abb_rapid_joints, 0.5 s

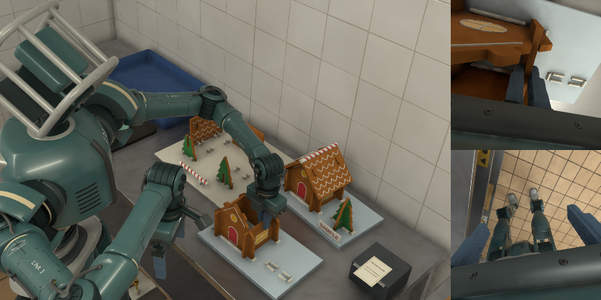R joints 104 38 -83 123 -72 97 -93, 336 -108 1170, 0 0 -100, 0 -100 0, 110. L joints 72 47 -82 94 -103 85 105, 483 239 963, 0 0 -100, 85 -53 0, 8. Torso joints 494. Base. Camera 634 -852 2061, -19 77 -61, 97 26 2
T_ROB_R: MoveAbsJ [104.3,37.9,-82.9,122.5,-71.8,96.9,-93.5], vmax, fine, tool0;
T_ROB_R: g_MoveTo 110.0;
T_ROB_L: MoveAbsJ [71.6,47.2,-82.2,94.4,-103.0,85.3,105.2], vmax, fine, tool0;
T_ROB_L: g_MoveTo 7.8;
Set_torso [494.2];
Set_base [0.0,0.0,0.0];

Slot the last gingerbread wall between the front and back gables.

T_ROB_L: MoveAbsJ [71.3,47.1,-82.2,94.2,-103.2,85.0,105.1], vmax, fine, tool0;
T_ROB_L: g_MoveTo 16.8;
Set_base [0.1,0.0,0.0];
